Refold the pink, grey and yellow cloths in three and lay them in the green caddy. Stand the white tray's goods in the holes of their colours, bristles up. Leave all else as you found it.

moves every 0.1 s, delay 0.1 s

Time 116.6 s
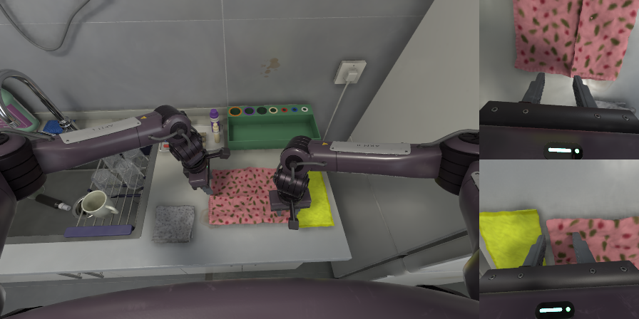C556 R537677317512599501401512496042e592575297 L475668338518598501505500400045e407573295

R495500499
R496500499
R496500499500500500497
R496500499
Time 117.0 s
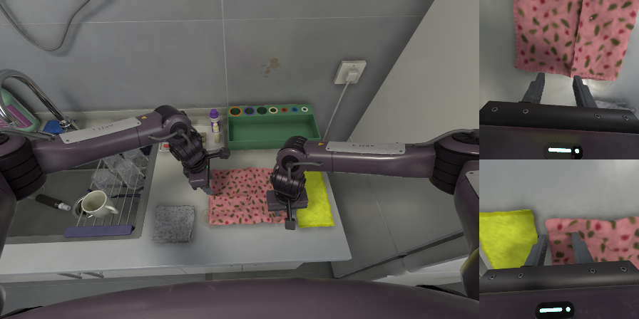C556 R535677317512599501401512496036e590576298 L475668338518598501505500400045e407573295

R496500499500500500497
R496500499
R497500499500500500497
R499499499
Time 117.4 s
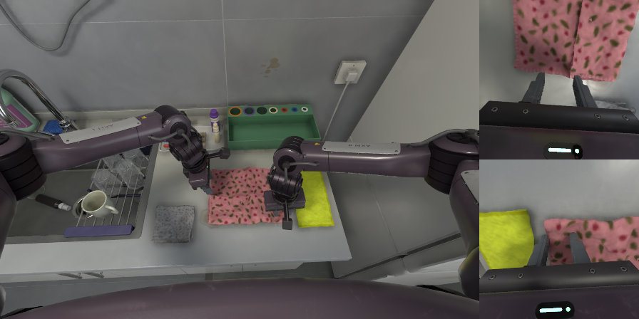C556 R533678317512599500401512496030e589576298 L475668338518598501505500400045e407573295

R500499499500500500497
hold
R500500499500500500497
hold
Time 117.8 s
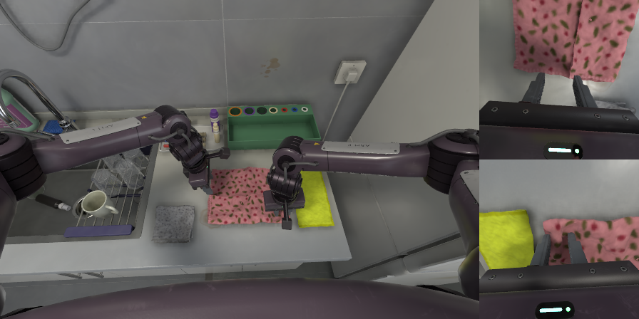C556 R533678317512599500401512496024e589576298 L475668338518598501505500400045e407573295

R500499499500500500497
hold
R501499499500500500497
hold
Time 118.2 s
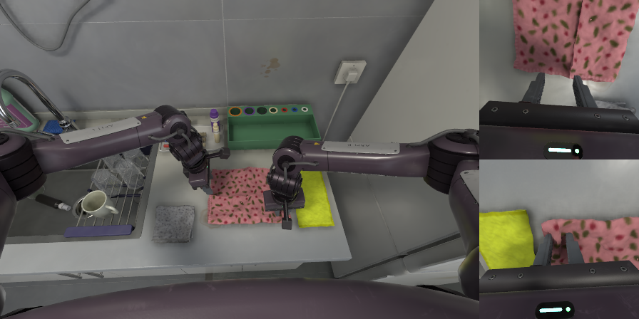C556 R533678317512599500401512496018e589576298 L475668338518598501505500400045e407573295

R500500499500500500497
hold
R500499499500500500497
R500499499
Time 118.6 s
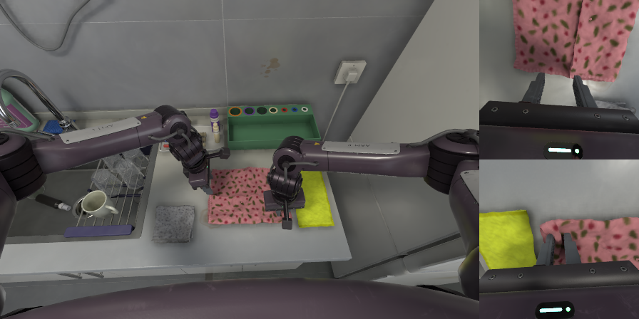C556 R533678317512599500401512496012e589576298 L475668338518598501505500400045e407573295

R500499499501500500497
hold
R500500499500500500497
hold
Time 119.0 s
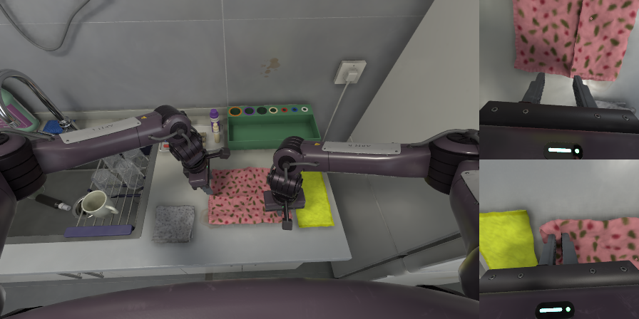C556 R533678317512599500401512496006e589576298 L475668338518598501505500400045e407573295

hold
R500499499
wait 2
R501497499503500501500
R501494499506499502500
R502492499509499503500
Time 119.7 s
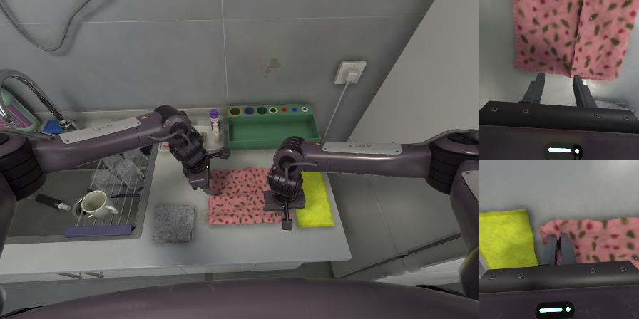C556 R534676317510599505401510495006e591576297 L475668338518598501505500400045e407573295

R503491498511499503500
R503489498512499504500
R502487498513499505500e521491488
R502488498513500505500
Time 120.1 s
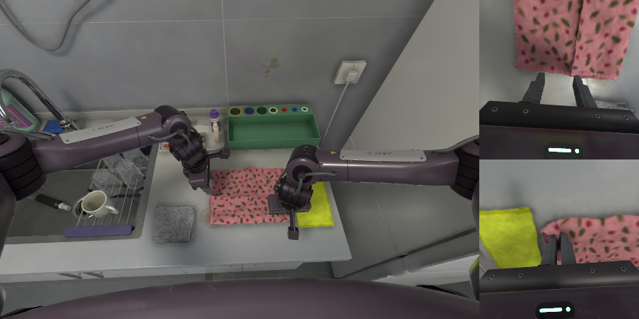C556 R535673317505598520400506496006e600573292 L475668338518598501505500400045e407573295

R502489498511500504500
R502491498509499503500
R501493499507499503500
R500496499504500502500
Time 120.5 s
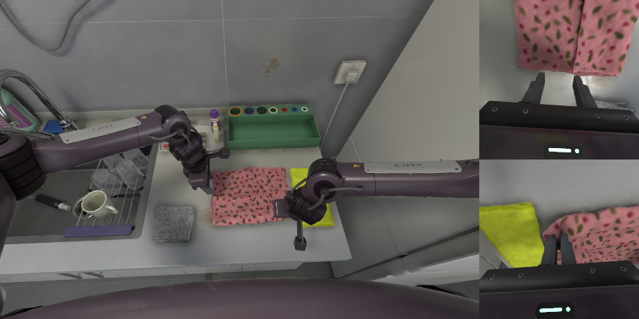C556 R535668316499594535400501495006e607571286 L475668338518598501505500400045e407573295

hold
hold
hold
R500499499
hold
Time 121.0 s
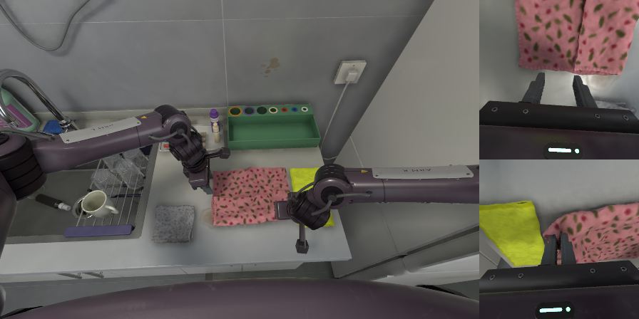C556 R536668316498593538400500495006e608571285 L475668338518598501505500400045e407573295

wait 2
R499502500497500499500
R498506500494500499500
R497509499491500499500
R496510499489500500500
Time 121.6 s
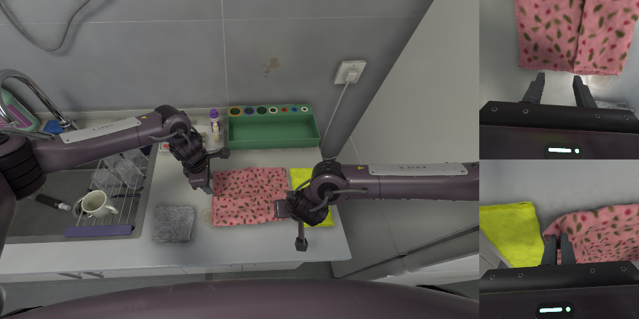C556 R535670317499595532400501495006e605572288 L475668338518598501505500400045e407573295

R496510500488500500500
R497509500488500499500
R498508499490500499500
R498506499492500500500
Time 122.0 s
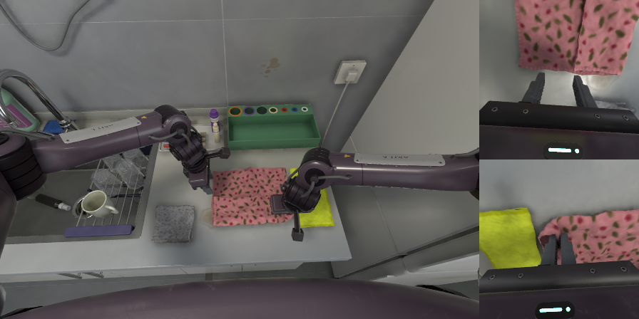C556 R534675317500599512400500495006e600574292 L475668338518598501505500400045e407573295

R498503499
hold
hold
hold
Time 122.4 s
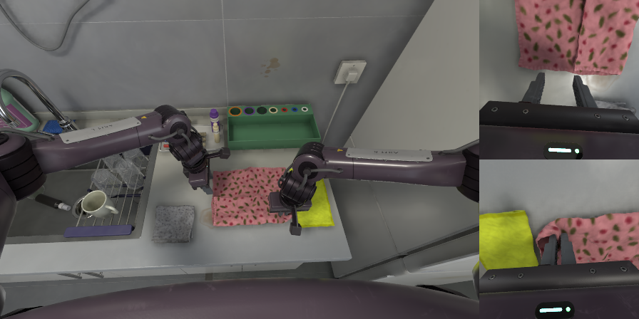C556 R533676317499600509400500495006e599574292 L475667338518598501505500400045e407573295

R500499500500500500512
hold
R500499499
hold
hold
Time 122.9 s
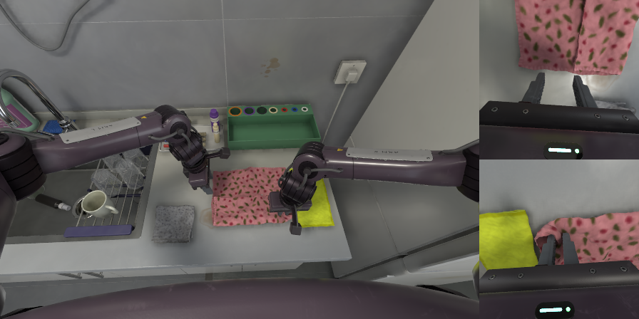C556 R533675317499600509400500495018e599574292 L475668338518598501505500400045e407573295

hold
R500500499500500500518
hold
hold
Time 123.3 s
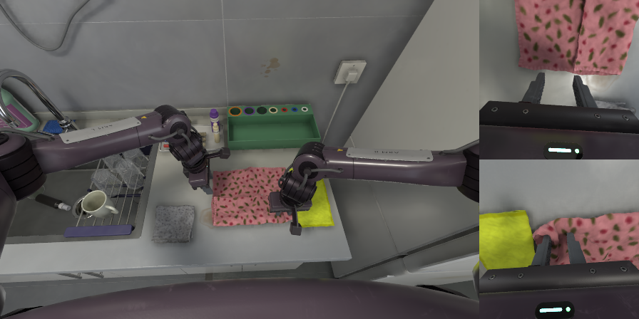C556 R533676317499600509400500495036e599574292 L475668338518598501505500400045e407573295

hold
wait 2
R501492501500497499500e499493504
R502486503500494499506
R503483505501491499500
